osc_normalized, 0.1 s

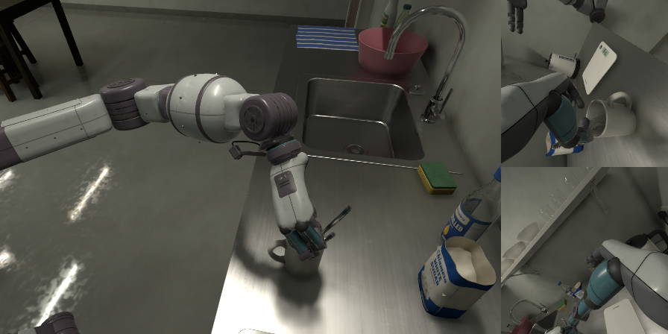R 449 -518 368, 88 40 -24, 42 -91 3, 119, tips 21 -14 152, 30 130 154, 6 130 155. L 732 -331 114, 40 -37 -84, 63 78 -5, 13, tips 24 -34 133, 26 -81 135, 9 -55 92. Camera 427 -552 637, 41 60 -68, 82 -57 0

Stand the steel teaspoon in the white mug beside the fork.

[0.000, 0.000, 0.000, 0.000, 0.000, 0.000, -1.00, 0.000, 0.000, 0.000, 0.000, 0.000, 0.000, 0.000, 0.000, 0.000, 0.000, -0.001, 0.012, 0.000, 0.000, 0.000, 0.79, 0.000, 0.000, 0.000, 0.000, 0.000, 0.000, 0.000, 0.000, 0.000]
